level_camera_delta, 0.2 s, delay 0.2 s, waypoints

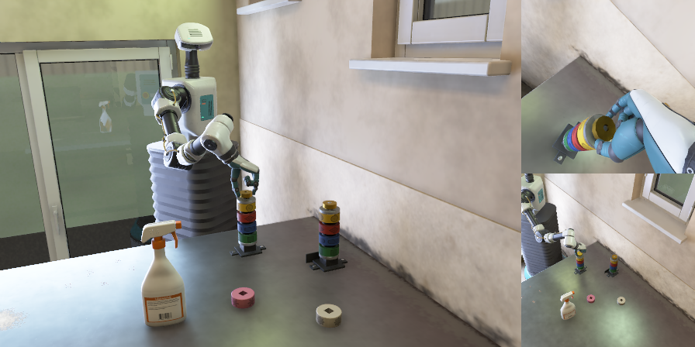R -59 452 1382, -1 100 -1, 91 1 41, 24, tips 16 19 124, 15 73 125, 7 43 72, -10 40 63, -21 40 58. Base. Camera 665, -1 27 96, 100 3 0

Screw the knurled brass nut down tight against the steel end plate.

R500500500500598499485t500507499i500493499m500500495r500500496l500500497 B500500500
